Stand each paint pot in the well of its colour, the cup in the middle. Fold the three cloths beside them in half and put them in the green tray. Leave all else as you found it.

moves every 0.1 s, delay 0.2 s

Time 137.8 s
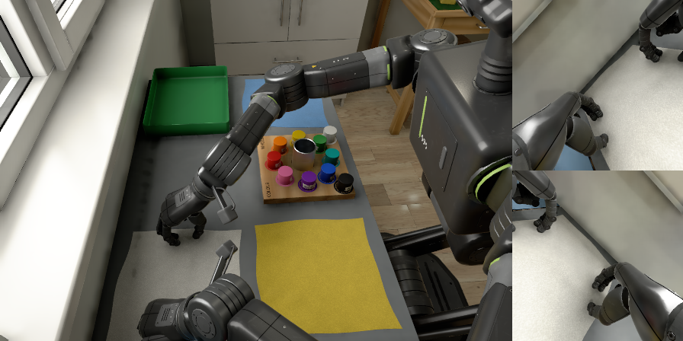C548 R465667356500600500403500476031t515524624i523569625m506571625r490540564l479539558e522625435 L467667306500600500598500482033t515478624i523430625m506428625r490460565l479461559e555610257

Rt500499500i501501500m500499500 Lt500498501i500499501m500502501
Rt500506499i500497499m500498499r500500499 Lt501492499i500503500m500503500
Rt501512498i499493499m500495499r500500497l500500498 Lt501482496i499509498m500508498r500500497l500500498
Rt501519495i499491498m500492497 Lt502477494i499511497m500511496l501500497
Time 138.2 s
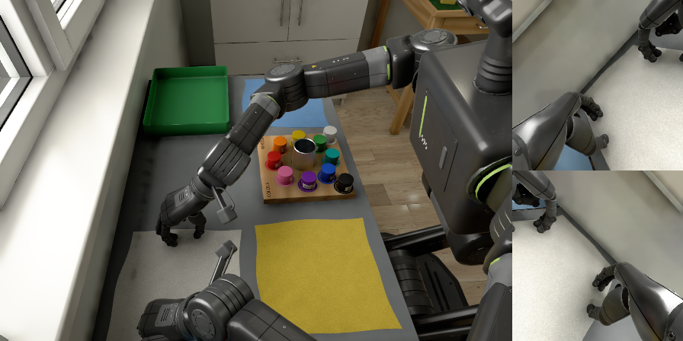C548 R465667356500600500403500476033t515523624i524573625m506571625r490540566l479539559e522625434 L467667306500600500598500482033t515478625i524430626m506429625r490460566l479461559e555610257

Rt502521494i499491498m500492497r500500497l501500497 Lt501489497i499508498m500507498r500500497
Rt502516495i499491498m500493498r500500497 Lt499510503i501497501m500496502r500500503l500500502
Rl501501498 Lt498515505m500494503r500500502l500500502
Rt498483505i501504502m500505503r500500502l500500503 Lt499512503i501495502
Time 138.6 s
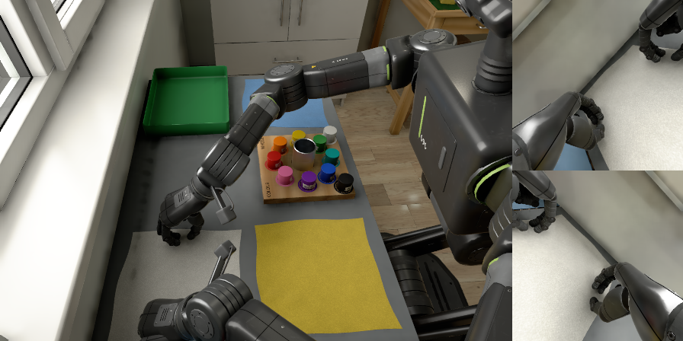C548 R464668356500600500403500476010t516540620i523566624m506563622r491540563l479539557e522625434 L466668306500600500598500482005t517458620i523437624m506439622r491460563l479461557e555610257

Ri501508503r500499503 Lt500506501r499499501l500500501
Rt498486505i501505503m500503503r499500504 Lt500503501i500500501m500501501
Rt500497501i501504501m500502501 Lt500496500m500501500
Rt500505500i500501500m500498500r500501501 Lt500489498i499503499m500504499r500500498l500500498
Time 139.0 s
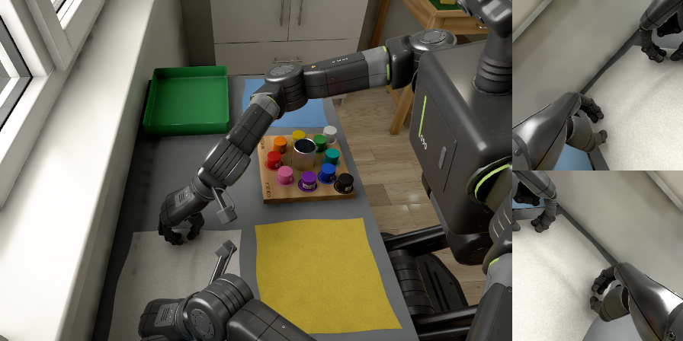C548 R465667356500600500403500476018t515531623i523563624m506565624r491540564l479539559e522625435 L467667306500600500598500483023t515472624i524434625m506434625r490460566l479461559e555610257

Rt501510498i500498499m500496499r500500497l500500497 Lt501485496i499506498m500506498r500500497l501500497
Rt501508499m500497500 Lt501491498i500504499m500504499
Rt501506499i500499500m500499500r500500497 Lt500508502i501500501m500498501r500500502l500500502
Rt501509498i500497500m500497499r500500497l501501498 Lt499509503i500498501m500498502
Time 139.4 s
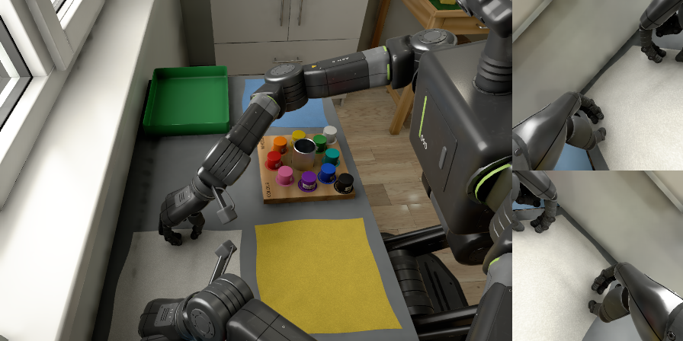C548 R465667356500600500403500476014t515533624i523562624m506562624r490540564l479539558e522625434 L466667306500600500598500482007t516460622i523437625m506439624r490460564l479461557e555610257

Rt501515495i499494499m500495498l501501498 Lt499502501i500501500m500501500r500500501l500500501
Rt502521492i499490497m500491496r500500497l501501498 Lt499500500i500502500m500502500r500500501l500500501
Rt502518492i498489496m499491496r500501497l500500498 Lt500496500i500505500m500505500
Ri499491497m499493497l500500498
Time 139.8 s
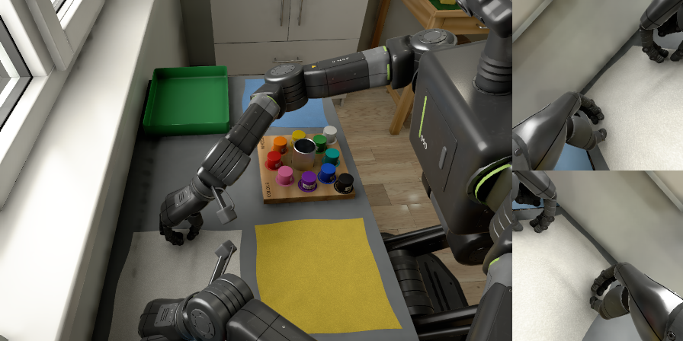C548 R465667356500600500403500476003t516542622i523560624m506559624r490540561l479540555e522625434 L466667306500600500598500483014t515466624i523437625m506437625r490460566l478461559e555610257

Rt499487506i501503502m500504504r500500507l500499506 Lt500497500i500506500m500505500
Rt499490506i501500502m501502504 Lt500496500i500501499m500505500
Rt499493504i501499501m501500502 Li500501499m500505500
Rt499502501i500497501m500496501 Lt500497500m500505500
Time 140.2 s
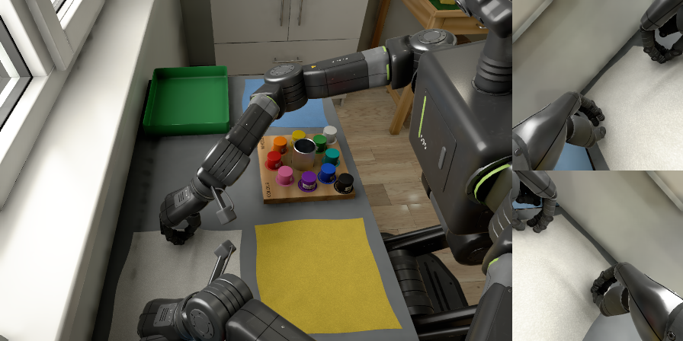C548 R465668356500600500403500476000t516545622i523557624m506556624r490540562l479539557e522625435 L466667306499600500598501483006t515463624i524439626m506443625r490460566l478461560e555610257

R501501500t499503500i500496500m500496500 Lt500496500m500505500
Rt499504500i500495500m500495500 Lm500501500
Rt500504500i500494500m500495500 Lt500496500
Ri500494499m500494500 Lt500496500m500499499
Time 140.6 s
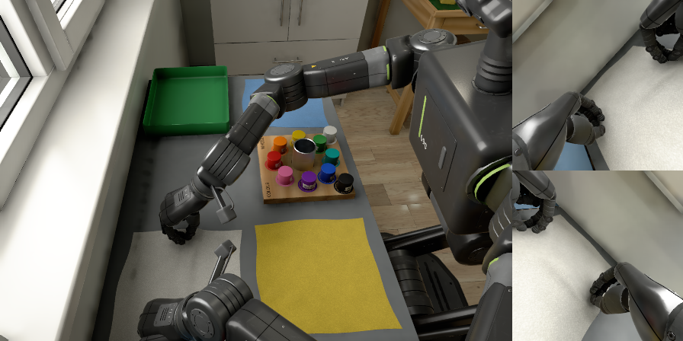C548 R464667356500600500403500476000t515543624i524555626m506553626r490540566l479539560e522624435 L466667306500600500598500482000t515458624i524439625m506447626r490460566l478461560e555610257

Rt500504499i500494498m500498499 Lt500496500
Rt501513495i498493497m499492496r500500499l500500498 Li500501500m500502499
Rt503524490i496489496m499488493r500500497l500500497 Lt501489495i499506498m499507497r500500498l501500498
Rt504529486i495486494m498485492l501500497 Lt502479489i498512496m499512494r500500497
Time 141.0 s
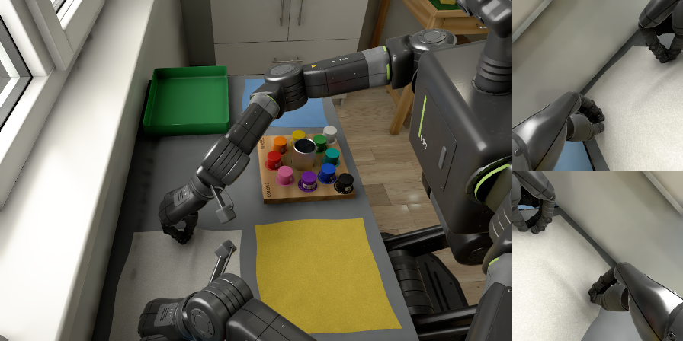C548 R464667356500600500403500476000t515543625i525551626m507552627r490540566l479539560e522624434 L466667306500600500598500482000t515455625i524439625m506446625r490460566l478461560e555610257

Rm498488493r500500497l501501497 Lt503473487i497516495m499516493r500500497l501499497
Rt503527487r500500497 Li498512496m499515493r500500497l501500497
Rt503527487m497488493l500500498 Lt502478489r500500497l501500497
Rm498488493r500500497l500500498 Lr500500497l500500498
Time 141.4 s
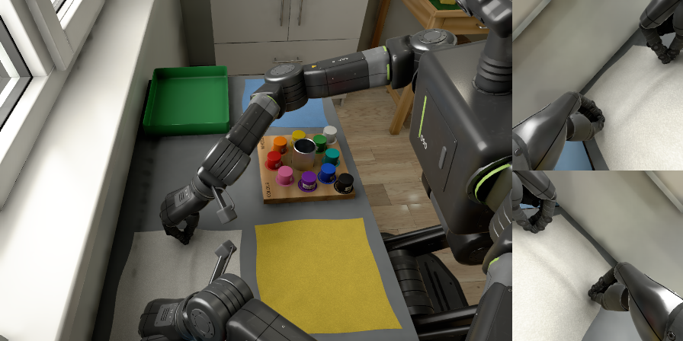C548 R465667356500600500403500476000t516547624i525548625m507548624r490540562l479540556e522625435 L466667306500600500598500482000t516449622i524443625m505453623r490460563l479460557e555610257

Rl500500498 Li497513495m500504498r500500497l500500498
Rr500501497l500501498 Lr500499497l500500498
Rl500501498 Lr500499497l500499498
Ll500499498
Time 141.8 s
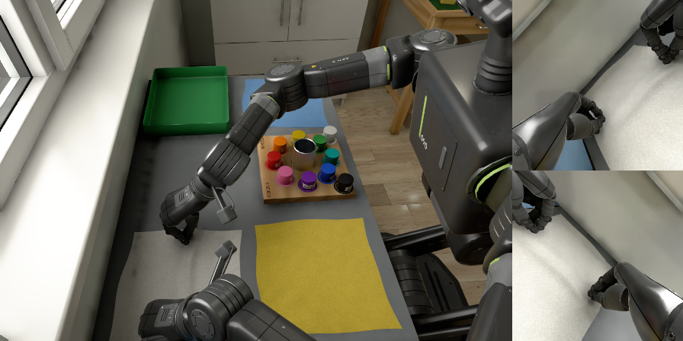C548 R465667356500600500403500476000t516547624i525548625m506548624r491540559l479540554e522625434 L466667306500600500598500483000t516446622i524443625m505458620r490460560l479460555e555610257

R500500500t503527487r499501498l500501498 L501499502r500499498
R500498500 L501498502l500499499
R500495500r499501499 L501495502r500499499l500499499
R501492500t503528487i494487494m498486493r500502499 L501492501r499499499l500499499
R501490501 L501490501r499499499
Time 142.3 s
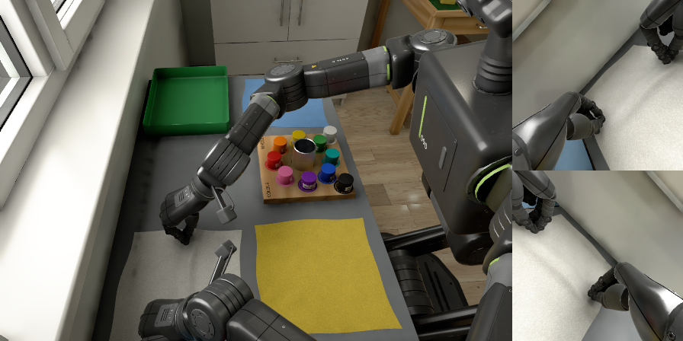C548 R465667356500600500403501476000t516548624i525548625m506548624r490542556l478542551e522624434 L466667306500600500598500483000t516446622i524442625m505458620r490459557l478459552e555610257

R501491501i494485493r500501500 L501491501r500499499
R501492501t503528486 L501492500
R501495501t500495500i500499499m500504500r500499503l501499502 L500495500t502486492i497512496m500502499r500499499l500499499
Ri499501500r500498505l501498505 Lt500494496i498507498m500498502r500499498l500499498
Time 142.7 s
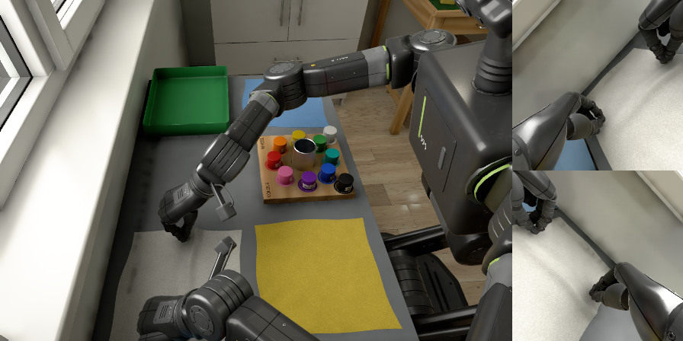C548 R465664356500600500403500476000t515548624i524550626m506547625r490543556l478542551e521623434 L467664306500600500598500482000t516446622i524442625m505458620r490458556l478458551e555609256

Rr500498507l501498506 Lt499503499i499503499m500495503
Rt500509496i497493497m500496498r500500502l500500502 Lt498506501i500501500m499493505r500499500l501500500
Rt501508497i498494498m499497499r500501497l500501498 Lm500493504r500501503l501501503
Rt500500499i499498499m500501500r500500497 Lm500493504r500501504l501502504
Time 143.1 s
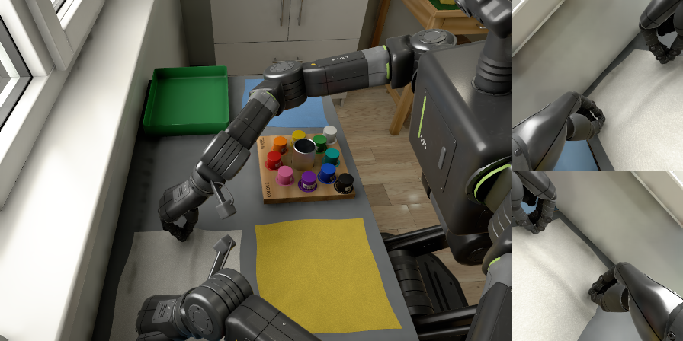C548 R465664356500600500403500476000t516546624i525552626m506549624r490541562l479540556e521623435 L466664306500600500598500482000t517449621i524442626m505458621r490457554l478457549e555609256

Rm500502501r500500498 Lr500502504l501502504
Rt501499499i500498499r500500501l500500501
Rm499501501 Lr500501502
Lt497508502i500496501m500494503
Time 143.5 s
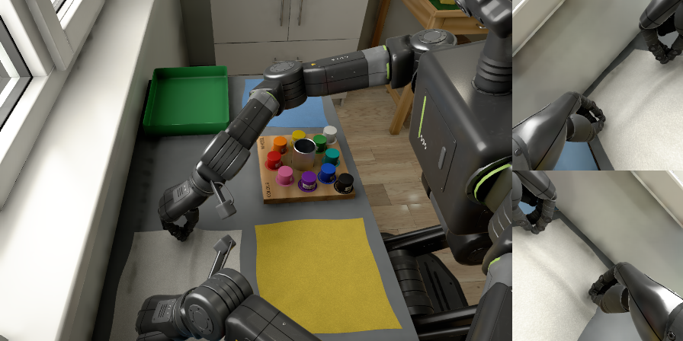C548 R465664356500600500403500476000t516546623i524552626m506549624r490541559l479541553e521623435 L466664306500600500598500482000t517450622i525441626m505456622r490458559l479459553e555609256

Lt497521504i501484503m499487505r500505507l501500502
Ri499499500 Lt496541505i501469502m500465508r499498536l502505520
Lt496548501i500463498m499448503r497465559l500490545
Lt501538498i496473496m498453498r496440551l494454550
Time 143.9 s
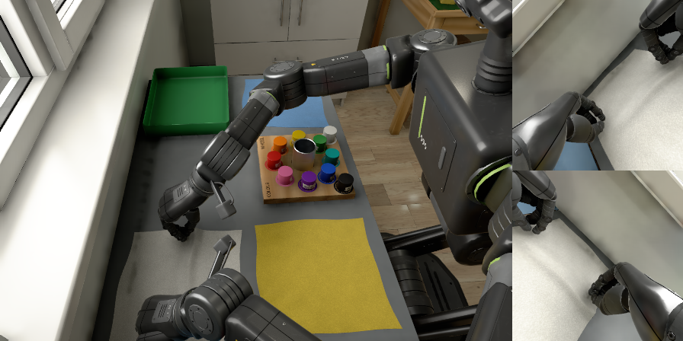C548 R465664356500600500403500476000t516545622i525551625m505549625r490542560l478541554e521623435 L466664306500600500598500482008t515462625i526431628m505447626r491462565l479460556e555609256

Lt502523497i496483496r497438524l490435527
Lt501513497i497492498m499489497r500464503l494448502
Lr501485498l499480495
Lt500503499m501499499l501494497
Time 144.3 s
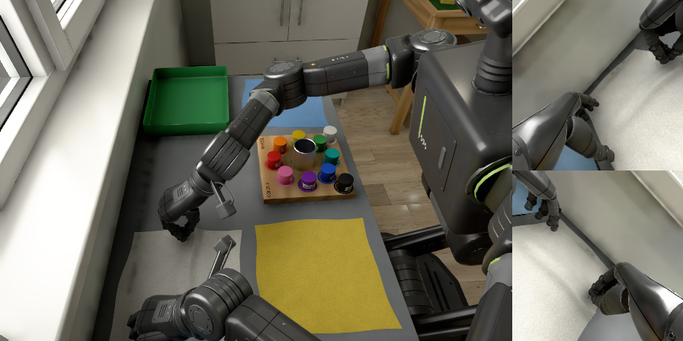C548 R465664356500600500403500476000t516545622i525552626m505549625r490542560l478541554e521623435 L466664306500600500598500482096t515508624i522396625m503395627r486402623l473411608e555609256

Rt500496500i501505501m500503501r500499501 Lt500501500i499500500l500496498
Rt500481504i504520504m499514505r500496508l501498503 Lr500499500l499496498
Rt499464504i501536502m499533506r499499533l503495521
Rt500451500i499541498m499543502r496534558l500511545
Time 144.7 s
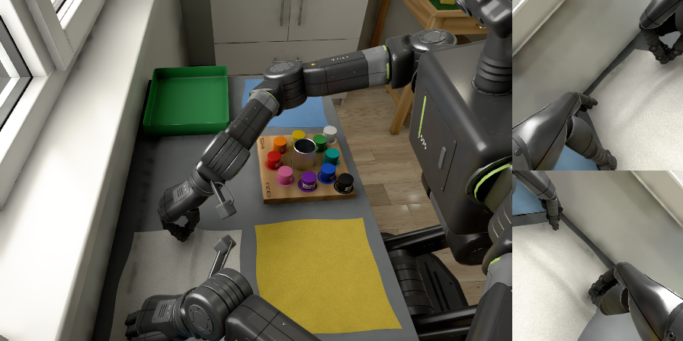C548 R465664356500600500403500476000t516544622i525555627m505550625r490541561l478541555e521623435 L466664306500600500598500482096t515513623i521395624m504393625r488394622l472397603e555609256

R501498501t500461497i497530496m499538498r495560552l493547549
Ri497518497m500522497r498564525l491564526
Rt500490497i497514496m500511497l494551501
Rt500496499i497510497m500507498r502515497l500519495
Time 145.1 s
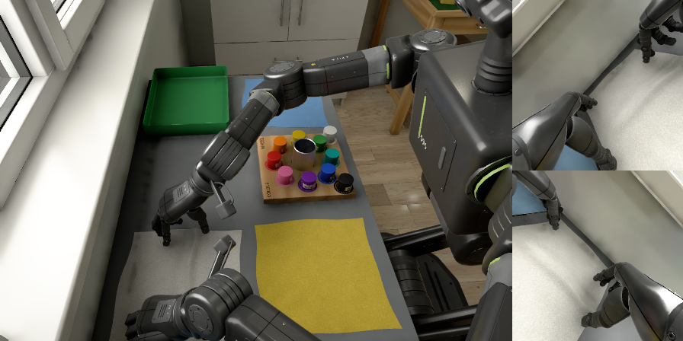C548 R465664356500600500403500476088t516493624i525595627m503597628r486582624l476566609e521623435 L466664306500600500598500482096t515512623i521395624m504393625r487393622l472396602e555609256

Rm500505498l501506497
Rl500503498
Ri499499500m501501499
Rt499507502i500498501m501498500r500498500l499502499 Lt500498501i500502501m500502500r500502500l500501500
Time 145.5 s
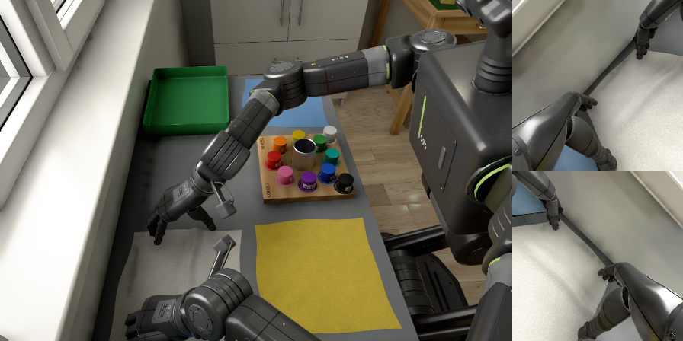C548 R465663356500600500403500476096t516487623i522607624m503606626r488606622l473600604e521623435 L466664306500600500598500482096t515512623i521395624m504393625r487393622l472396602e555609256

R501499500t499511502i500493501m501492500r500492500l500497502 Lt500493502i500507501m500508500r500507500l500505503
R501500499500499500500i500491501m500488500r500488500l500492504 L502499502500501500500t500488501i500511501m500512500r500512500l500508504
R502500499500498501500t500506500m500489500r500489500l500493504 L502499503500502501500t500489501i500505500m500511500r500511500
R502500499500497501500t500504500i500495500m500495500r500495500l500496502 L502500504500503501500t501497500i500504500m500505500r500504500l500502501
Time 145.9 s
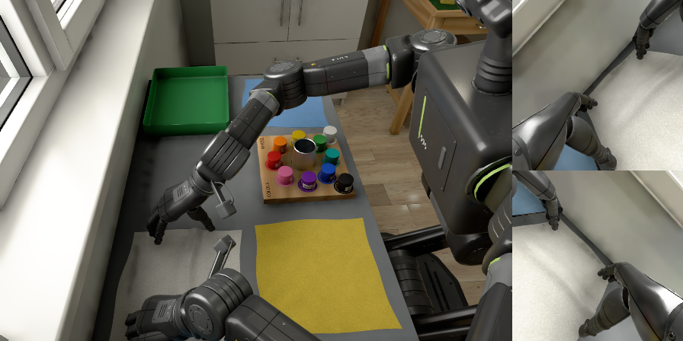C548 R465663356500600500403500476091t515495624i521601625m504601625r488601622l472601604e521623434 L466664306500600500598500482094t515508624i521400626m504399625r488398622l472399604e555609256

R502500498499497501500t500501500i500499500m500499500r500498500l500498501 L502500504500503501500i500503500m500503500r500502500l500501501
R502501498499497501500t500511501i500494501m500497500 L502500504500503500500r500501500l500502501
R502501498500497501500t500501500i500499500m500499500 L501500504500503500500
R502500498500497500500t500508500i500495500m500498500 L501500504500503501500t499499499
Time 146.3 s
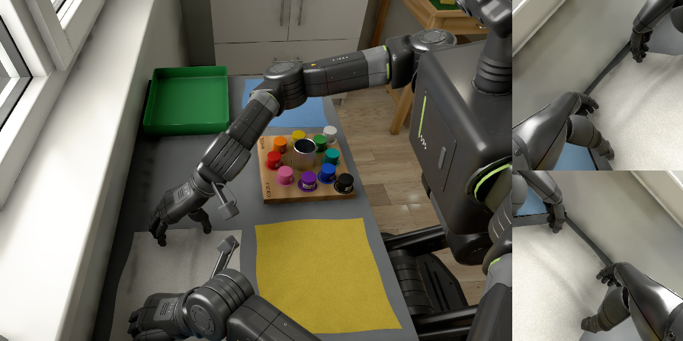C548 R465664355499600500404499472080t515500625i521595625m504594625r488593621l472595607e522624435 L467664308499600500598501478080t515502625i521407626m504407625r488406622l472403606e555609256

R502499498500498500500t500496499i500500499m500501500 L502500503t499497500
R502500499499498501500m500501500 L502500503500502501500t500499500
R502502500i500502500m500501500 L501502502t500492501i500505500m500503500
R501504501 L501504501t501500500i500499500m501500500
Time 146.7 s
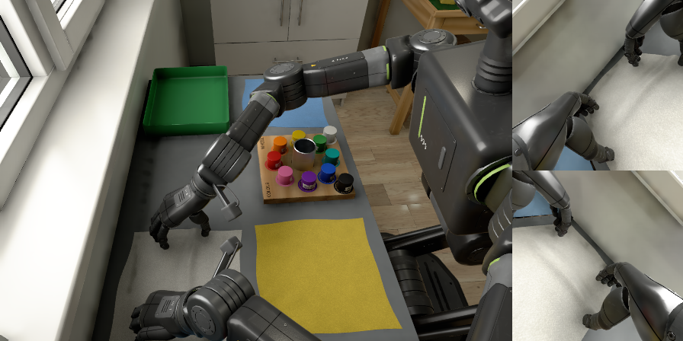C548 R465665354499600500405499469071t515506625i521590625m504592625r488593621l472594607e522624435 L467665309498600500597502475078t515501624i521407626m504408625r488407622l472407608e555609256

R501505500 L501505501t500493500i500503500m500502500
R501504500 L501504501t500502499i500498500m500498500
R501503501m500499500 L501503501m500499500
R501501501 L501501501
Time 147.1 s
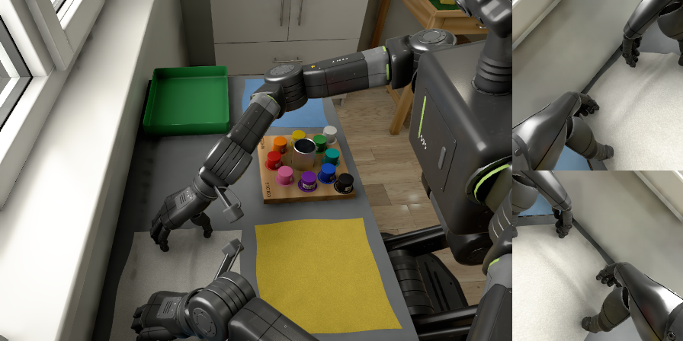C548 R466667353498600499405498468076t515501624i521593625m504593625r488593621l472594607e522625435 L467667309498600500597502474071t515496625i521410626m504409625r488407622l472407608e555610256

R501501501 L501501501
R501501501 Lt500503500
hold
Lt500503500
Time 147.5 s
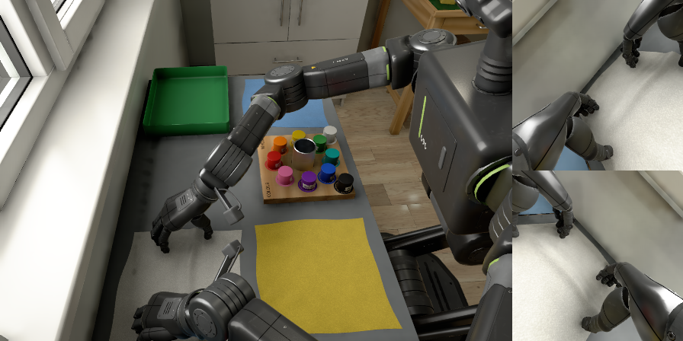C548 R466667353498600499405498468076t515501624i521593625m504592625r488593621l472594607e522625435 L467667309498600500597502474074t515497624i521408626m504408625r488407622l472407608e555611257

R501501501500500500500 Lt500504500
hold
Rt500502501i500498500m500498500r500498500l500498501 L502501500t500501500i500501500m500502500r500501500l500501501
Rt500507501i500497500r500494500l500494502 Lt500498500m500501500r500506500l500504501
Rt501515501i500494501m500497500 Lt501490500i500505500m500503500
Rt501522499i500491501m500495500 Lt500501500i500499500m500501500r500502500l501500500
Rt501523499i500491501 Lt501491500i500504500m500504500r500503500l500502501
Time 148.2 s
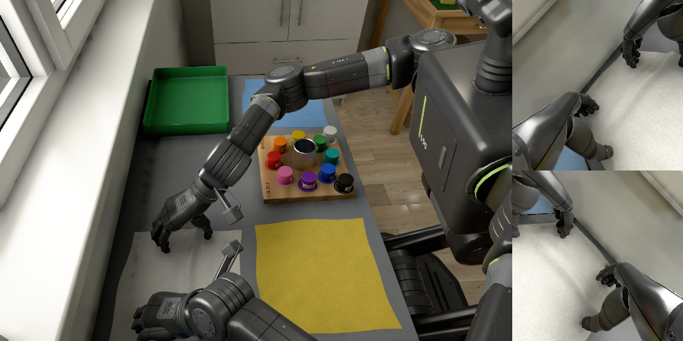C548 R466667353499600499405499468074t515502625i521591625m504591625r488591621l472592608e522625434 L467667309498600500597502474072t515497625i521409626m504409625r488408622l472409608e555611257

Rt501518499i500494500m500496500r500497500l500498500 Lt500500499i500501500m500502500r500501500l500500501
Rt501493500i500504499m500501500r500501500l500501500 Lt500496500m500501500r500503500l500504501
Rt501488499i500506499l501501500 Lt500499500m500501500r500499500l500502500
Rt501487499l501502500 Li500501500l500498499
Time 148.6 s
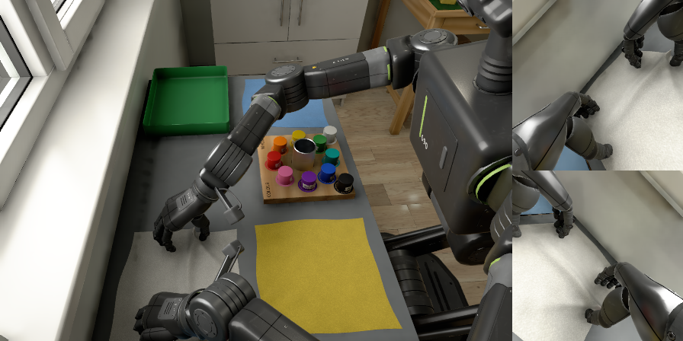C548 R466667353499600499405499468052t515516625i521581626m504586625r488586621l472587609e522625434 L467667309499600500597501474067t515495624i521412626m504412625r488413622l472411609e555611257

Rt500487499 Ll500496499
Rt500489500 Lt500497500m500499500
Rt500490500 Lt500496500l499496499
Rt500497500i500499500m500498500r500498500 Lm500502500r500501500l499498499
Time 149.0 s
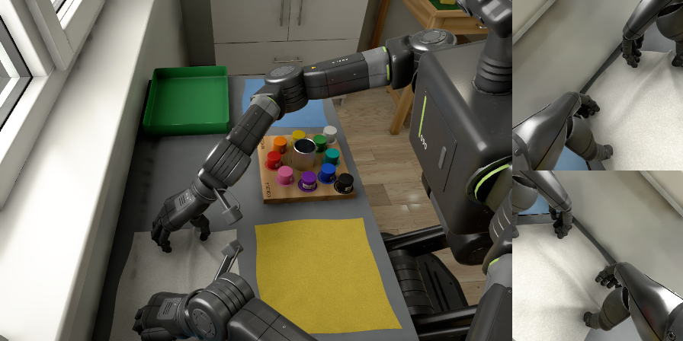C548 R465667353499600499405498468064t515508624i521587626m504587625r488588621l473589609e522625434 L467667309499600500597501474068t515496624i521413626m504413625r488412622l473414610e555611257

Rt500505500i500498500m500499500r500494500l499495500 Lt500494501i500501500m500501500r500506500l500505500
Rt500501500i500499500r500499500l499498500 Lt501483500i500507500m500504500
Rt500504500i500499500m500499500r500498500l500499499 Lt501472497i500513499m500507499
Rt501513500i500494500m500496500r500496500l500499498 Lt502468496i500514499m500508499r500502500
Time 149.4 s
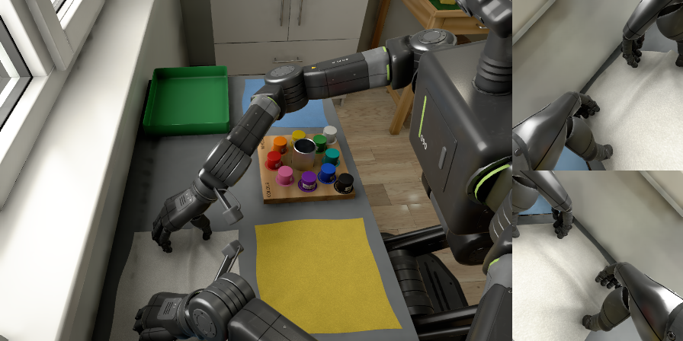C548 R466667353499600499405498468066t515505624i521586625m504586625r488586621l473587610e522625434 L467667309499600500597501474067t515496624i521413626m504414625r488414622l473413609e555611257

Rt500502500i500499500m500499500r499500500l499504498 Lt500505500i500495500m500498500r500497500l500497500
Rt501511500i500496500m500498500r500496500l499498498 Lt499520502
Rt501516499i500494499m500496499r500496500 Lt499520502i501488501l500497500
Rt500513500i500496500m500497500 Lt500515500i500496500
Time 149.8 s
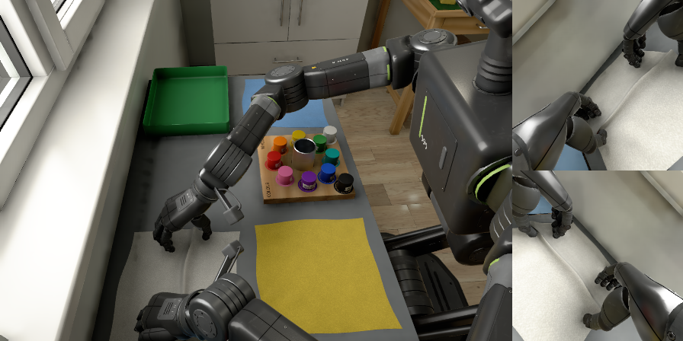C548 R466667353499600499405499468061t515507624i521582626m504584625r488582622l473583610e522625434 L467667309498600500597502474034t516472623i521425625m504420625r488418622l473415609e555611257

Rt500501500i500503500m499500500r500501500 Lt500512500
R500499501500500500500t500496500i500507500m500503500r500506500l501503501 L500499501t500512499i500501499
Rt500496500m500503500 Li500501500
R501499501t500496500
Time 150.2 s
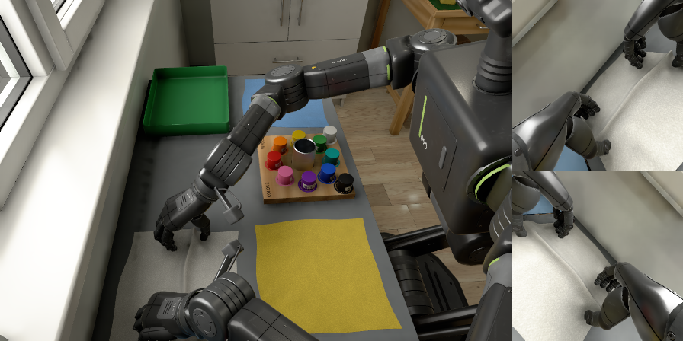C548 R466667353499600499405499468055t515512624i521581625m504582625r488580622l472581609e522625434 L467667309498600500597502474059t515489624i521414626m504415625r488415622l473412609e555611257

Rt500496500l500503500 Lt501504500
Lt501502500
Lt500498501
Lt500494501
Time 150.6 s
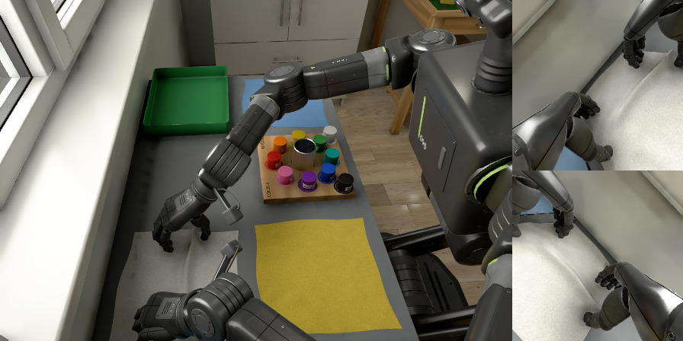C548 R466667353499600499405499468062t515508624i521585625m504585625r488585622l473586610e522625435 L467667309498600500597502474067t515498624i521415626m504415625r488415622l473412609e555611257

hold
L501499500t500495500
R500501500500500499500t500501500 L502501500500500499500t500495500
R499502500501500499500 L502502501500500498500
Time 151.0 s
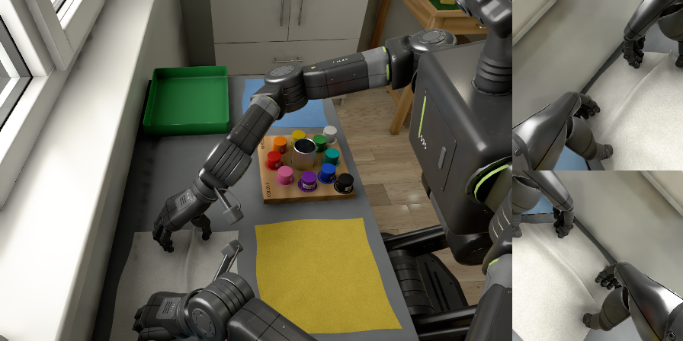C548 R466667353499600499405499468063t515507624i521585625m504585625r488585622l473587610e522625435 L467667309498600500597502474064t515495625i521415626m504415625r488415622l473412609e555611257

Lt499496500
R500502501t500502500
Ri500498500m500500501r500499500l500501500 Lm500501501r500501500
Rt500506500i500494500m500496500r500495500l500497499 Lt500495500i500504500m500505501r500505500l500504500
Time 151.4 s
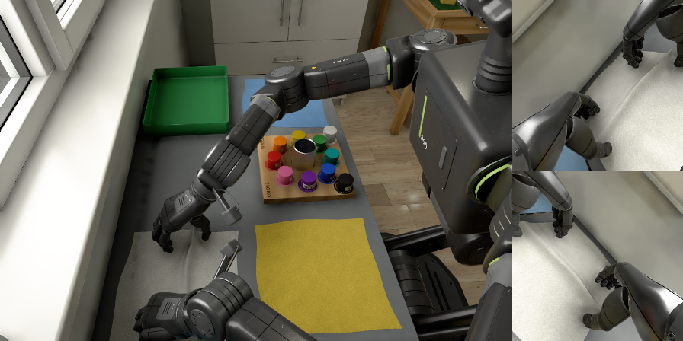C548 R466667353500600500405500468063t515507624i521585625m504584625r488585622l473587610e522625434 L467667309500600501597500474061t515491625i521415626m504415625r488415622l473412609e555611257

Rl500495500 Lm500505500
Rt500506500i500495500m500495500r500495500l500497499 Lt500496500i500504500m500505500r500505500l500504500
Ri500497500r500496500l500496500 Lt500496500i500505500m500505500r500504500l500503500
Rt500506500 Lm500505500l500504500
Rt500506500m500495500 Lt500496500
